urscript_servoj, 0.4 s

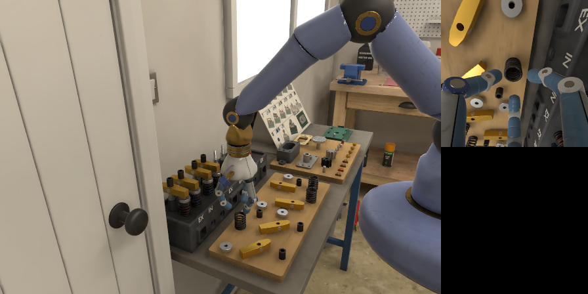R joints -36 39 -22 101 19 43 29, 510 157 96, 1 -1 -100, 91 -41 1, 40, tips 0 -28 147, 24 14 147, -24 14 147. Torso joints 578. Base. Camera 141 823 594, 49 -77 -40, -85 -52 -3
servoj([-0.6249, 0.6842, -0.3756, 1.7623, 0.3259, 0.7512, 0.5084])
rq_move(184)
set_thumb([0.000, -0.028, 0.147])
set_index([0.024, 0.014, 0.147])
set_middle([-0.024, 0.014, 0.147])
set_torso([0.578])
set_base([0.000, 0.000, 0.0000])

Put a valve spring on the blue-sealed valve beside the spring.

servoj([-0.6137, 0.6972, -0.3637, 1.7672, 0.3363, 0.7330, 0.4960])
set_base([0.000, 0.000, 0.0001])
